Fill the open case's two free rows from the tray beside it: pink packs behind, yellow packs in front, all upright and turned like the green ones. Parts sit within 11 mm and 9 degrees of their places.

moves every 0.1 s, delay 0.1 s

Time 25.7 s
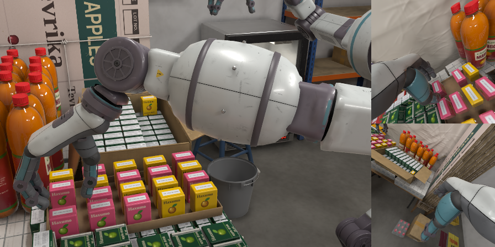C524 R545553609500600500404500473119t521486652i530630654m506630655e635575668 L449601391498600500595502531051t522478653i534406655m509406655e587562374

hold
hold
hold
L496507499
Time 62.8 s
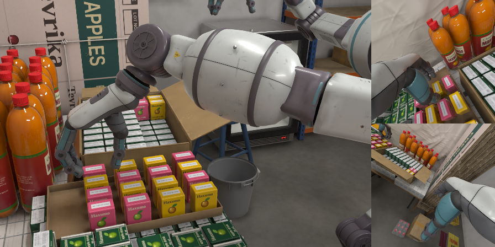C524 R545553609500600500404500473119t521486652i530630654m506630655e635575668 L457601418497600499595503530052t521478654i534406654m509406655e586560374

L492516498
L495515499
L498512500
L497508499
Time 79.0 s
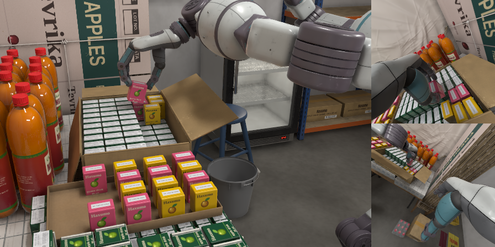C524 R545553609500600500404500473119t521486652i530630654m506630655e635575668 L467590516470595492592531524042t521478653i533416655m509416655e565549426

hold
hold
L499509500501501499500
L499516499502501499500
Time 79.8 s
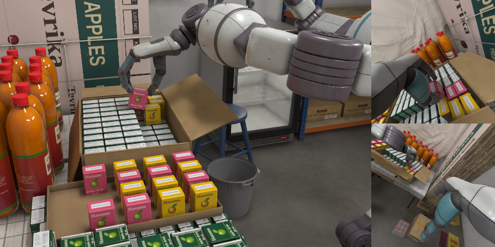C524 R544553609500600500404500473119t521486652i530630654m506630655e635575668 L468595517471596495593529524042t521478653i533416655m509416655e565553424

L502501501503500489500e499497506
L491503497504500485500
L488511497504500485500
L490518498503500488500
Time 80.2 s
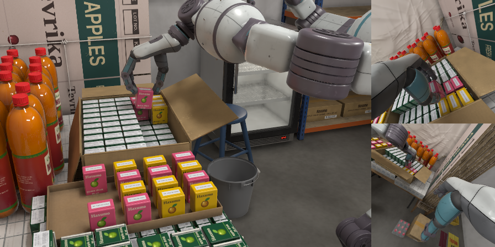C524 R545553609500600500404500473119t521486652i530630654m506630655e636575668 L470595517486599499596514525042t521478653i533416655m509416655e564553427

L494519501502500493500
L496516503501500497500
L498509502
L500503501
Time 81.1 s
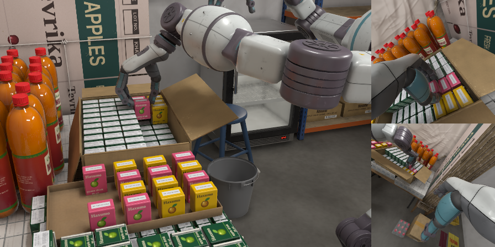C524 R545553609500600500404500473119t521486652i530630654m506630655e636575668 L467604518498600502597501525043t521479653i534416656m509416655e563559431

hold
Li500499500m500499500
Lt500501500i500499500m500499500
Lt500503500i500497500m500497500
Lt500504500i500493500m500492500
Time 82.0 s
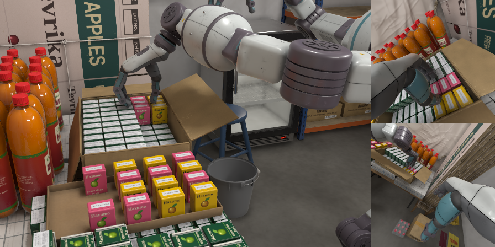C524 R545553609500600500404500473119t521486652i530630654m506630655e636575668 L467604518498600502597501525055t521481653i534406655m509407655e563559431

L500499500t500497500
L500493500
L500487498
L501485487e503488489
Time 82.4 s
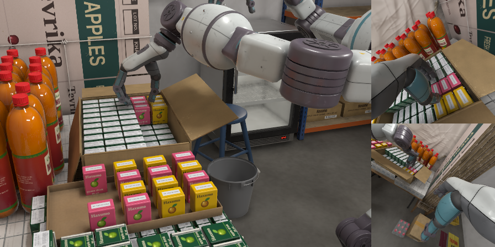C524 R545553609500600500404500473119t521486652i530630654m506630655e636575668 L467602518498600502597501525052t521479653i534406654m509406655e563558431

L502487473
L504491458500499500500
L505497448
L505499444500499500500e513500453
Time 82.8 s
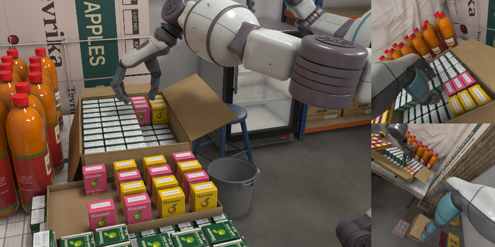C524 R545553609500600500404500473119t521486652i530630654m506630655e636575668 L469597501498600501597502526052t522478653i534406654m509406655e566556416

L505499444e515500454
L505499446e516501457
L505501445499499499500e517501460
L505500445e518502462
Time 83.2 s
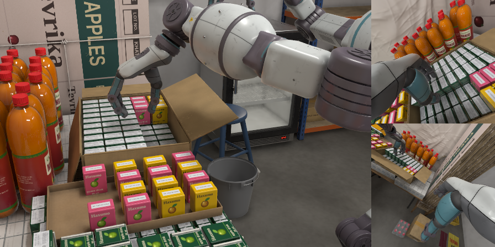C524 R545553609500600500404500473119t521486652i530630654m506630655e635575668 L471597477497600501596502527052t521478653i534406654m509406655e573556397

L505500445e520502462
L505500444500499500500e521503463
L505500444e522505464
L505500445e523503466
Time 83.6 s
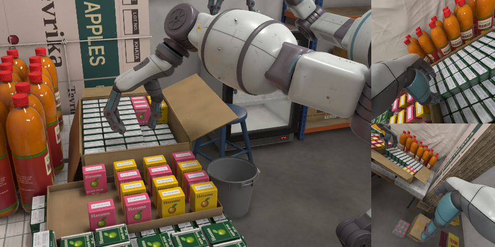C524 R545553609500600500404500473119t521486652i530630654m506630655e636575668 L473597453497600500596503528052t521478653i534406654m509406655e583558380

L505500445500499500500e523501469
Re500500500 L505498445
L505500445499499500500
L505503448e521505476
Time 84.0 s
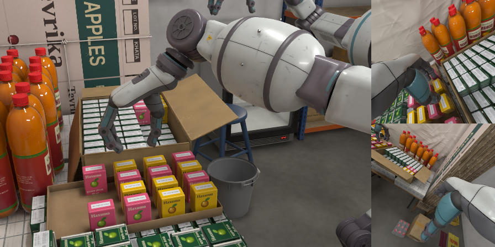C524 R545553609500600500404500473119t521486652i530630654m506630655e635576668 L475597429497600500596503529052t521478653i534406654m509406655e593559367

L503503454e520503479
L503508465e516504484
L502510477500499500500
L501507489
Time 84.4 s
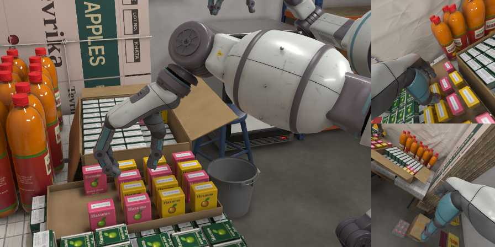C524 R545553609500600500404500473119t521486652i530630654m506630655e635576668 L476599414497600500596503529052t521478653i534406654m509406655e599560360

hold
hold
L500499500
L500501499
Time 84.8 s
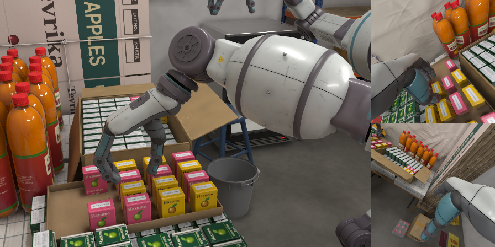C524 R545553609500600500404500473119t521486652i530630654m506630655e635576668 L476601412497600499595503530052t521478653i534406654m509406655e600561359

L496507499
L493514499
L495516499
L498514500
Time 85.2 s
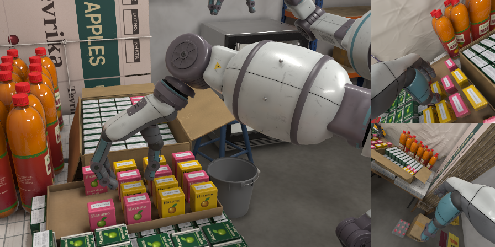C524 R545553609500600500404500473119t521486652i530630654m506630655e635576668 L474605412497600499595503530052t521478653i534406654m509406655e599564360

L498510499
L496507498
hold
hold
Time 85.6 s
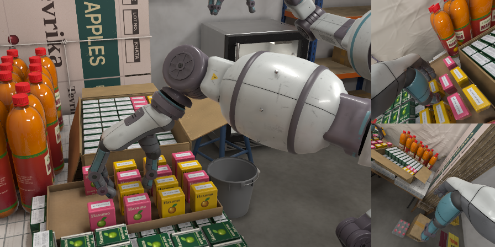C524 R545553609500600500404500473119t521486652i530630654m506630655e635576668 L473608411497600499595503530052t521479653i534406654m509406655e599566360

L499500500t500499500
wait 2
Li500502500m500503500
Li500505500m500506500
Lt500500499
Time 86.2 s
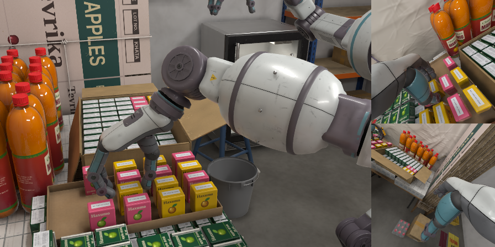C524 R545553609500600500404500473119t521486652i530630654m506630655e635576668 L473608411497600499595503530051t521479653i534407654m509408655e599566360

Lt500500499i500505500m500506500
Lt499500500i500505500m500506500
Li500505500m500506499
Li500505500m500500499
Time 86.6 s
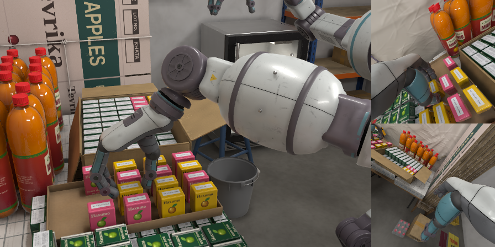C524 R545553609500600500404500473119t521486652i530630654m506630655e635576668 L473608411497600499595503530045t521480653i534414655m509415655e599566360

Lt500497500i499500500m500502499
Lt501492499i500500499m500503499
Lt501489499i500502499m500506499
Lt501489499i500504499
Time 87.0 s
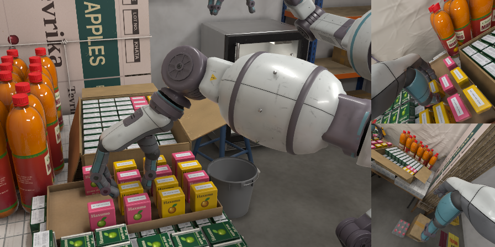C524 R545553609500600500404500473119t521486652i530630654m506630655e635576668 L473608411497600499595503530043t521478653i534414654m509415655e599566360

Li499505499m499507498
hold
hold
L500490500
L500479500e500487501
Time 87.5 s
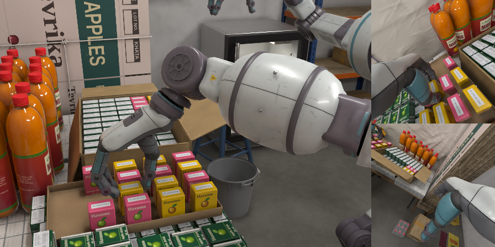C524 R545553609500600500404500473119t521486652i530630654m506630655e635576668 L473607411497600499595503530042t521478653i533415654m509416655e599565360

L500468500e498481503
L501462502e496481505
L501463513e494482508
L501470526
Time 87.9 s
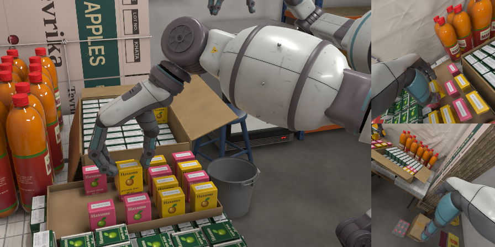C524 R545553609500600500404500473119t521486652i530630654m506630655e635576668 L473594412497600500595503530042t521478653i533415654m509416655e598559361

L501482540499501500500
L502493548
L502498552e481494522
L502500551e482492523
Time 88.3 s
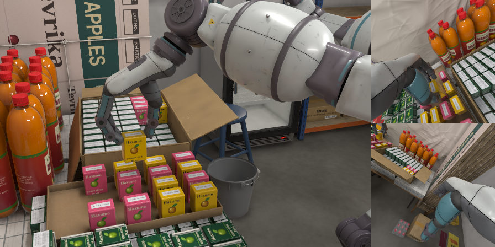C524 R545553609500600500404500473119t521486652i530630654m506630655e635576668 L474588433497600499596503529042t521478653i533415654m509416655e591554370

L502500550500501499500e482493524
L503499551e482496525
L503502551500501500500t499490499m500505499e481497527
L502499552e482496528
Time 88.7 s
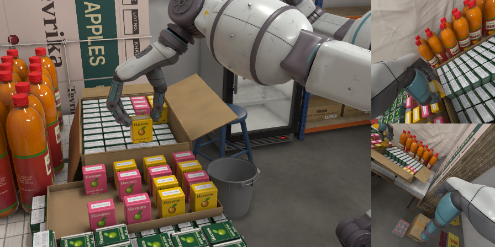C524 R545553609500600500404500473119t521486652i530630654m506630655e635576668 L475588452498600499596503528042t521478653i533415654m509416655e585552378

L502500551501501500500e482495530
L502500551
L502499550500501500500
L503501551
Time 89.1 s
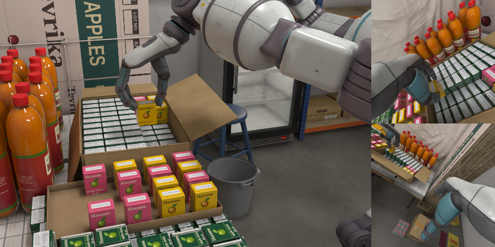C524 R545553609500600500404500473119t521486652i530630654m506630655e635575668 L476588474497600500596503527042t521478653i533415654m509416655e577550391

L502500551500501500500e484495535
L502500551e486494537
L502500548e488495536
L502501543500501501500
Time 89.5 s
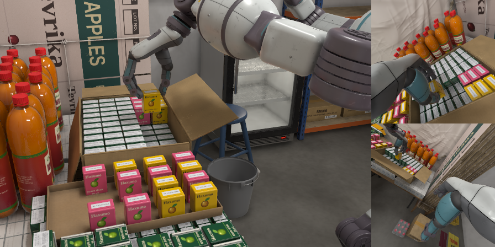C524 R545553609500600500404500473119t521486652i530630654m506630655e635576668 L477588499498600500596502526042t520478653i533415654m509416655e569549411

L502505532
L502508522
L501506511
L500502503
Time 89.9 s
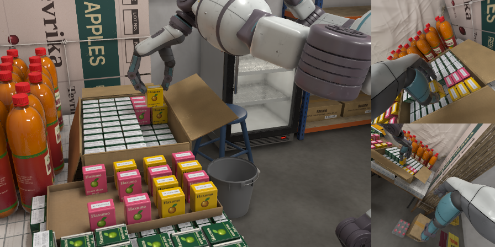C524 R545553609500600500404500473119t521486652i530630654m506630655e635576668 L478591509497600499597503525042t520478653i533415654m509416655e566550419

hold
hold
L499511500500501499500
L499523500500501497500e498509501
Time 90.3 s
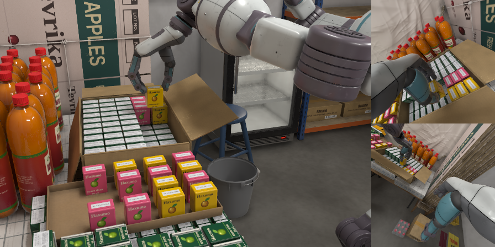C524 R545553609500600500404500473119t521486652i530630654m506630655e635576668 L478592509498600499597503525042t520478653i533415654m509416655e566551419

L499529500
L499526501
L500520503
L500512504
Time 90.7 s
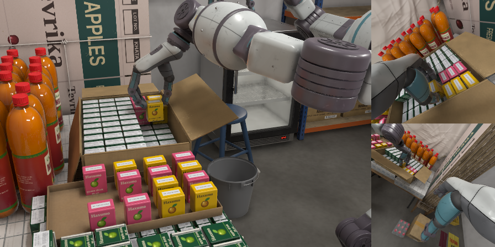C524 R545553609500600500404500473119t521486652i530630654m506630655e635576668 L477603510500600499597500525042t520478653i533415654m509416655e565557419

L500505503
hold
hold
Lt501492499i500502500m500505499
Lt500497500i500501500m500502500
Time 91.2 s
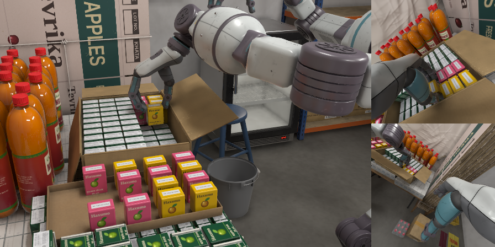C524 R545553609500600500404500473119t521486652i530630654m506630655e635576668 L477605510500600499597500525042t520478653i533415654m509416655e565557420

Lt500501500i500499500m500499500
hold
Lt500501500i500499500
Li500499500m500499500
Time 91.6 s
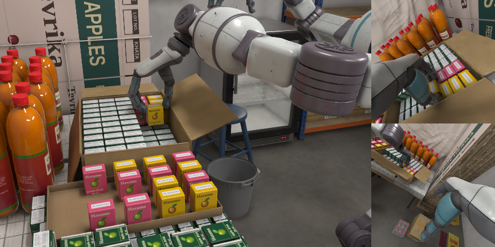C524 R545553609500600500404500473119t521486652i530630654m506630655e635576668 L477605511500600499597500525045t520480653i533413654m509414656e565557420

Lt500502500i500496500m500496500
Lt501502500i500494500m500492499
Lt501500500m500493499
Lt501499500i500497500
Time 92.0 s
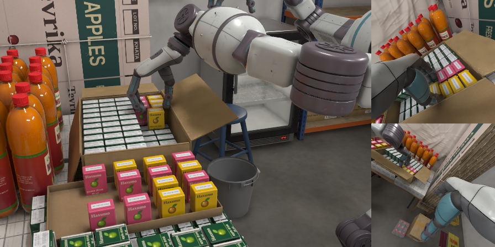C524 R545553609500600500404500473119t521486652i530630654m506630655e635576668 L477605510500600499597500525052t521481653i533408654m509407655e565557420

Li500498500
Lt501498500
L500499500
L500493500t500499500
L499487498
L499483488e503488493
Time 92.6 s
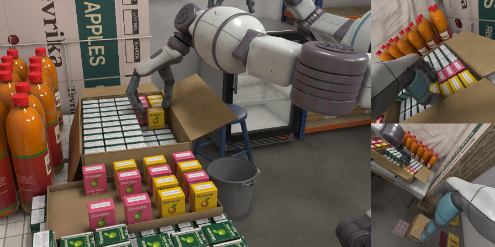C524 R545553609500600500404500473119t521486652i530630654m506630655e635576668 L477604510500600499597500525052t521478653i533406654m509406655e565557420

L498484476
L496489461
L494497450500499500500
L493500445e514501461
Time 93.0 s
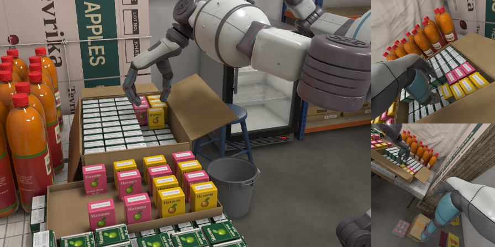C524 R545553609500600500404500473119t521486652i530630654m506630655e635575668 L476597498499600499597501525052t521478653i533406654m509406655e569554408

L494500446e516500461
L494499446500499500500e516501464
L494499447e516502467
L494500446500499500500e516505468
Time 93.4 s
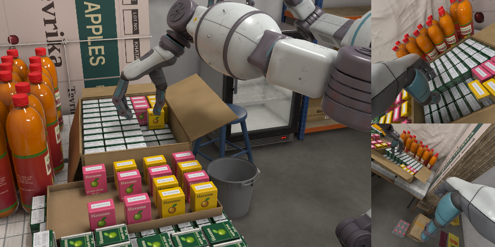C524 R545553609500600500404500473119t521486652i530630654m506630655e635576668 L473597477499600499597501526052t521478653i533406654m509406655e574555396

L494501446500499500500e517506469
L494501446e518505470
L494498446500499501500e518502472
Re500499500 L495501446e518503474
